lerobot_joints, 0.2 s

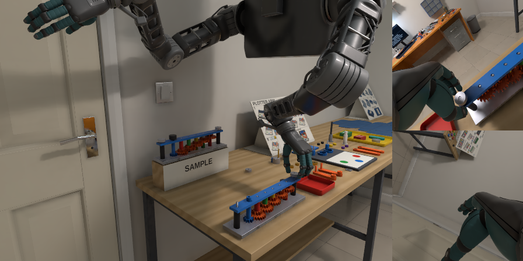R joints 63 11 -46 79 0 -80 -29, 744 -135 534, 53 -72 -44, 75 64 -15, 96, tips 15 -12 123, 21 106 124, 4 106 125, -13 107 122. L joints 51 14 -130 117 49 -106 -151, 119 128 95, 0 -1 -100, -14 -99 1, 34, tips 16 -22 124, 23 -71 126, 6 -71 125, -10 -40 65. Torso joints 634. Base. Camera 923 579 451, -62 -75 -23, -77 64 -2
{"right_j1.pos": 63.1, "right_j2.pos": 10.6, "right_j3.pos": -45.6, "right_j4.pos": 79.3, "right_j5.pos": -0.3, "right_j6.pos": -79.6, "right_j7.pos": -29.3, "right_grip.pos": 100, "right_thumb_x.pos": 15.0, "right_thumb_y.pos": -12.0, "right_thumb_z.pos": 123.1, "right_index_x.pos": 21.1, "right_index_y.pos": 105.6, "right_index_z.pos": 124.2, "right_middle_x.pos": 3.9, "right_middle_y.pos": 106.3, "right_middle_z.pos": 125.3, "right_ring_x.pos": -12.5, "right_ring_y.pos": 106.7, "right_ring_z.pos": 121.6, "left_j1.pos": 51.2, "left_j2.pos": 13.6, "left_j3.pos": -130.2, "left_j4.pos": 117.1, "left_j5.pos": 49.1, "left_j6.pos": -106.5, "left_j7.pos": -150.7, "left_grip.pos": 36, "left_thumb_x.pos": 15.6, "left_thumb_y.pos": -22.0, "left_thumb_z.pos": 124.2, "left_index_x.pos": 23.4, "left_index_y.pos": -71.4, "left_index_z.pos": 125.6, "left_middle_x.pos": 6.3, "left_middle_y.pos": -71.0, "left_middle_z.pos": 125.2, "left_ring_x.pos": -9.8, "left_ring_y.pos": -40.0, "left_ring_z.pos": 64.9, "t1.pos": 634.3, "forward.pos": 0.0, "left.pos": 0.0, "turn_left.pos": 0.0}

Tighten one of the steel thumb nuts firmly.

{"right_j1.pos": 63.1, "right_j2.pos": 10.6, "right_j3.pos": -45.6, "right_j4.pos": 79.3, "right_j5.pos": -0.3, "right_j6.pos": -79.6, "right_j7.pos": -29.3, "right_grip.pos": 100, "right_thumb_x.pos": 14.9, "right_thumb_y.pos": -12.0, "right_thumb_z.pos": 123.1, "right_index_x.pos": 21.1, "right_index_y.pos": 105.6, "right_index_z.pos": 124.3, "right_middle_x.pos": 3.9, "right_middle_y.pos": 106.3, "right_middle_z.pos": 125.3, "right_ring_x.pos": -12.6, "right_ring_y.pos": 106.7, "right_ring_z.pos": 121.6, "left_j1.pos": 51.4, "left_j2.pos": 13.7, "left_j3.pos": -130.1, "left_j4.pos": 117.5, "left_j5.pos": 49.2, "left_j6.pos": -106.7, "left_j7.pos": -150.6, "left_grip.pos": 35, "left_thumb_x.pos": 16.1, "left_thumb_y.pos": -22.1, "left_thumb_z.pos": 124.2, "left_index_x.pos": 23.4, "left_index_y.pos": -71.1, "left_index_z.pos": 125.6, "left_middle_x.pos": 6.2, "left_middle_y.pos": -71.1, "left_middle_z.pos": 125.1, "left_ring_x.pos": -9.8, "left_ring_y.pos": -40.2, "left_ring_z.pos": 65.4, "t1.pos": 634.2, "forward.pos": 0.0, "left.pos": 0.0, "turn_left.pos": 0.0}
